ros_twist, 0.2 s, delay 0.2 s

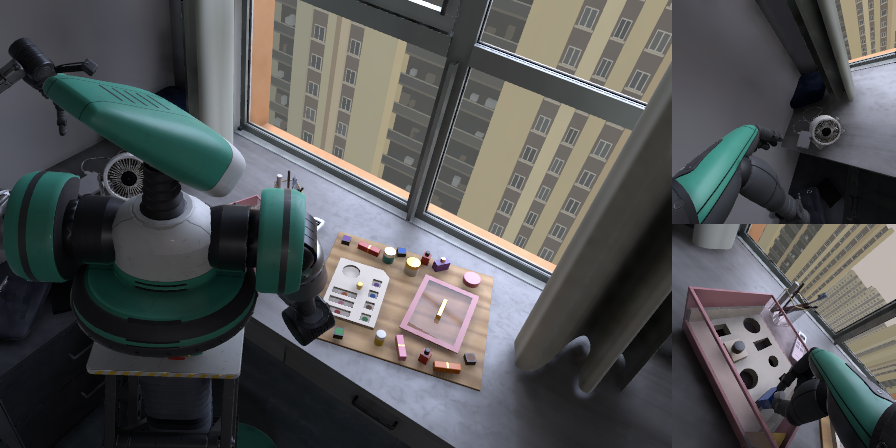R 414 -144 882, -2 -9 -100, 86 -51 3, 3, tips 15 32 125, 17 55 126, 6 44 67, -10 41 60, -21 41 54. L 420 302 1268, 0 0 -100, -98 -17 0, 96, tips 15 12 123, 21 -106 124, 4 -106 125, -13 -107 122, -28 -104 102. Base. Camera -741 -182 2046, 73 -11 -67, -4 -99 13

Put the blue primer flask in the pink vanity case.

right_twist: {linear: {x: -0.002, y: 0.004, z: -0.026}, angular: {x: 0.00, y: 0.00, z: 0.00}}
right_gripper: {position: 0.000}
right_thumb: {thumb_x: 0.000, thumb_y: 0.000, thumb_z: 0.000}
right_index: {index_x: 0.000, index_y: 0.000, index_z: 0.000}
right_middle: {middle_x: 0.000, middle_y: 0.000, middle_z: 0.000}
right_ring: {ring_x: 0.000, ring_y: 0.000, ring_z: 0.000}
right_little: {little_x: 0.000, little_y: 0.000, little_z: 0.000}
left_twist: {linear: {x: 0.000, y: 0.000, z: 0.000}, angular: {x: 0.00, y: 0.00, z: 0.00}}
left_gripper: {position: 0.096}
left_thumb: {thumb_x: 0.000, thumb_y: 0.000, thumb_z: 0.000}
left_index: {index_x: 0.000, index_y: 0.000, index_z: 0.000}
left_middle: {middle_x: 0.000, middle_y: 0.000, middle_z: 0.000}
left_ring: {ring_x: 0.000, ring_y: 0.000, ring_z: 0.000}
left_little: {little_x: 0.000, little_y: 0.000, little_z: 0.000}
cmd_vel: {linear: {x: 0.000, y: 0.000}, angular: {z: 0.00}}
